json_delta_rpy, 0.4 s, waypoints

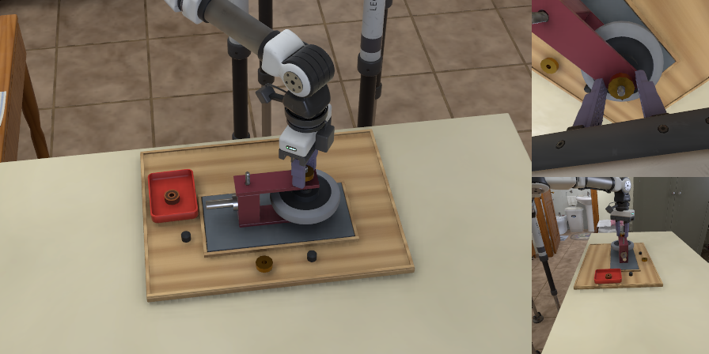R 722 110 128, 0 0 -100, -97 23 0, 37. Base. Camera 1763 281 1227, -67 -15 -73, -21 98 -1

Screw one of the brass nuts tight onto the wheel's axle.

{"arm": {"position": {"x": -0.2, "y": 0.0, "z": 0.2}, "rotation": {"roll": 0.0, "pitch": 0.0, "yaw": 7.2}}, "base": {"forward": 0.1, "left": 0.0, "turn_left": 0.0}}
